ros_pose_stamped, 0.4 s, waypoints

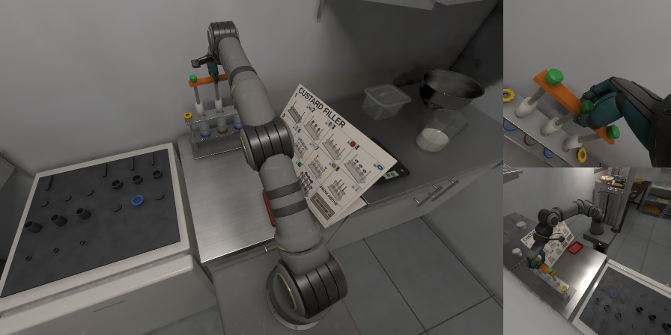R 709 20 308, 16 0 -99, 99 -1 16, 19, tips 13 21 105, 21 53 106, 5 54 105. Base. Head -19 52. Camera 12 134 691, 59 -21 -78, -33 -94 0
pose: {position: {x: 0.7086, y: 0.0199, z: 0.3081}, orientation: {x: 0.709, y: 0.701, z: 0.056, w: 0.056}}
gripper: {position: 0.0193}
thumb: {thumb_x: 0.0128, thumb_y: 0.0214, thumb_z: 0.1045}
index: {index_x: 0.0209, index_y: 0.0526, index_z: 0.1061}
middle: {middle_x: 0.0052, middle_y: 0.0540, middle_z: 0.1054}
base: {forward: 0.0000, left: 0.0000, turn_left: 0.000}
head: {pan: -0.338, tilt: 0.899}

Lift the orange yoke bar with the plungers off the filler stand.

pose: {position: {x: 0.7055, y: 0.0196, z: 0.3194}, orientation: {x: 0.707, y: 0.703, z: 0.055, w: 0.054}}
gripper: {position: 0.0051}
thumb: {thumb_x: 0.0151, thumb_y: 0.0374, thumb_z: 0.0998}
index: {index_x: 0.0191, index_y: 0.0432, index_z: 0.1031}
middle: {middle_x: 0.0049, middle_y: 0.0483, middle_z: 0.1033}
base: {forward: 0.0001, left: -0.0001, turn_left: 0.000}
